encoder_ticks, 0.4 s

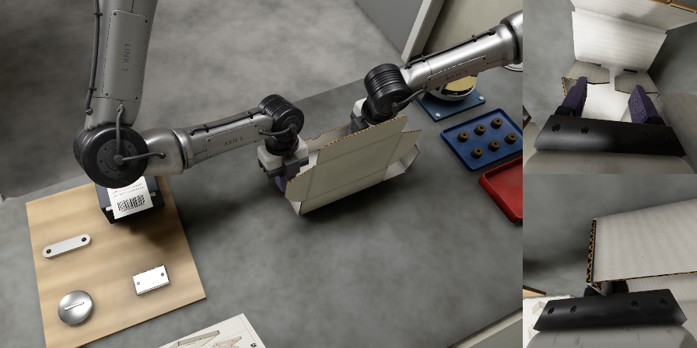R joints 42 33 -103 118 17 -82 98, 298 -103 27, 30 -2 -95, 1 100 -1, 10. L joints 69 28 -121 119 51 -67 15, 304 94 72, 0 0 -100, 100 0 0, 66. Torso joints 470. Base. Camera 715 -378 866, -46 24 -85, 43 90 2
2525,2428,881,3392,2247,1114,3168,10,2832,2362,676,3402,2633,1285,2214,66,470,0,0,2048

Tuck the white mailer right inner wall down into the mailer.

2513,2417,875,3360,2235,1128,3167,8,2831,2364,675,3405,2632,1286,2214,66,468,0,0,2048
